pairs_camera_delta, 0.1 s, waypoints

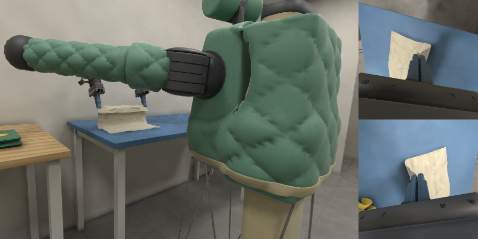R -238 -96 1378, 20 97 -11, 66 -22 -71, 2. L -461 -75 1153, 20 97 -12, -67 22 71, 2. Base. Camera 1040, 4 -99 -14

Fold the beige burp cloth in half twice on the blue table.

R: position x=-1 y=+8 z=+3 rotation rx=+0.1 ry=+0.0 rz=+0.1 grip=+2 | L: position x=-1 y=+8 z=+3 rotation rx=-0.5 ry=+0.1 rz=-0.6 grip=+1 | base forward=+0 left=+1 turn_left=+0.0
